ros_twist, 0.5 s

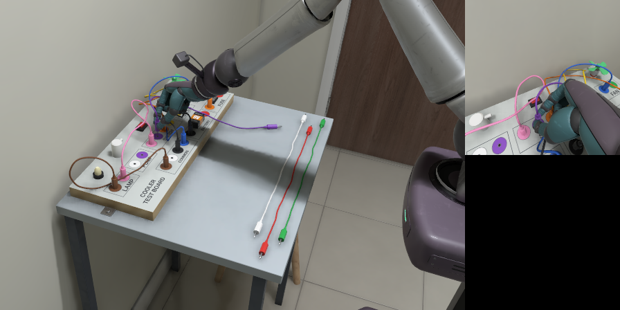R 716 -70 886, 36 44 -83, 71 -70 -6, 1, tips 15 35 124, 16 58 126, 7 45 65, -10 42 57, -21 42 52. Base. Camera 288 787 1534, 22 -76 -61, -94 -32 7

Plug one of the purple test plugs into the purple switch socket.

twist: {linear: {x: 0.000, y: 0.000, z: 0.000}, angular: {x: 0.00, y: 0.00, z: 0.00}}
gripper: {position: 0.001}
thumb: {thumb_x: 0.000, thumb_y: 0.000, thumb_z: 0.000}
index: {index_x: 0.000, index_y: 0.000, index_z: 0.000}
middle: {middle_x: 0.000, middle_y: 0.000, middle_z: 0.000}
ring: {ring_x: 0.000, ring_y: 0.000, ring_z: 0.000}
little: {little_x: 0.000, little_y: 0.000, little_z: 0.000}
cmd_vel: {linear: {x: 0.000, y: 0.000}, angular: {z: 0.000}}
